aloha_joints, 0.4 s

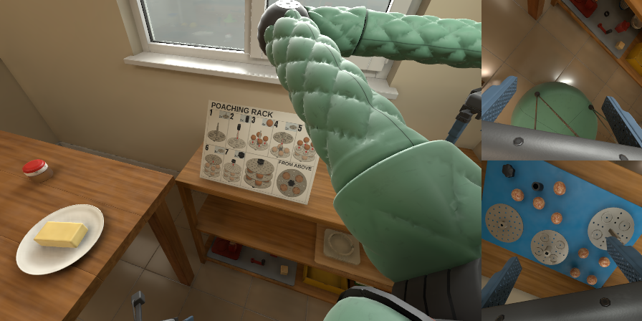R joints 101 6 86 119 81 80 62, 329 -790 1094, -6 -11 -99, 12 99 -11, 110. L joints -33 5 -17 143 4 -90 4, 332 94 692, 28 -25 -93, -26 -95 18, 110. Torso joints 674. Base. Camera 133 -36 1439, 68 -29 -68, -39 -92 0
[-0.573, 0.088, -0.300, 2.494, 0.076, -1.571, 0.062, 1.00, 1.757, 0.107, 1.509, 2.080, 1.407, 1.395, 1.080, 1.00, 0.674, 0.000, 0.000, 0.000]

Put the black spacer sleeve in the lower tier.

[-0.572, 0.088, -0.299, 2.495, 0.078, -1.574, 0.062, 1.00, 1.891, 0.273, 1.641, 2.040, 1.363, 1.197, 0.980, 1.00, 0.673, 0.000, 0.000, 0.000]
